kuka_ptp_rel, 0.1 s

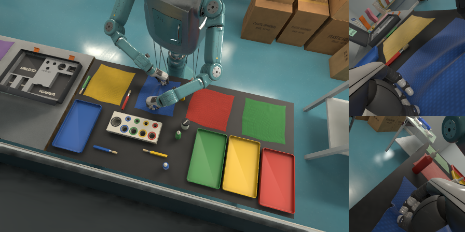R joints 64 7 -80 85 78 -61 -38, 378 111 13, 0 0 -100, -30 96 0, 0, tips 17 41 121, 21 56 122, 7 52 124. L joints 51 28 -40 75 73 -72 -50, 550 161 15, 0 0 -100, -29 96 0, 11, tips 15 -30 125, 21 -66 125, 4 -48 125. Torso joints 283. Base. Camera 896 496 1003, -34 -19 -92, -52 85 2

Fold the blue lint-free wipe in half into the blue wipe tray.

R: PTP_REL {A1 0.01, A2 -0.03, A3 -0.03, A4 0.03, A5 -0.05, A6 0.00, A7 0.08}
R: SET_thumb({thumb_x 0.4, thumb_y 1.1, thumb_z -0.7})
R: SET_middle({middle_x -0.3, middle_y -1.9, middle_z -0.3})
L: PTP_REL {A1 -0.07, A2 0.06, A3 0.04, A4 0.02, A5 0.04, A6 0.03, A7 -0.08}
L: GRIP(0.2)
L: SET_thumb({thumb_x 2.2, thumb_y -12.5, thumb_z -10.3})
L: SET_index({index_x -0.2, index_y 9.5, index_z -5.4})
L: SET_middle({middle_x 0.3, middle_y 4.1, middle_z -3.2})
